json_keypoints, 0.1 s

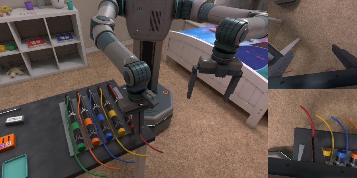R 799 19 767, 7 5 -100, 55 -84 0, 5. L 687 276 883, 0 0 -100, 0 100 0, 128. Camera 1230 51 1325, -77 -9 -63, -13 99 1
{"right": {"points": [790.5, 12.8, 886.4, 792.6, 29.5, 766.9, 806.2, 8.8, 766.8]}, "left": {"points": [686.8, 276.4, 1003.4, 686.6, 350.4, 883.4, 686.6, 202.4, 883.4]}}

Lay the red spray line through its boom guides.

{"right": {"points": [790.5, 12.4, 885.0, 794.7, 27.6, 765.6, 805.7, 10.8, 765.5]}, "left": {"points": [687.0, 276.3, 1003.1, 686.9, 350.4, 883.1, 686.9, 202.4, 883.1]}}
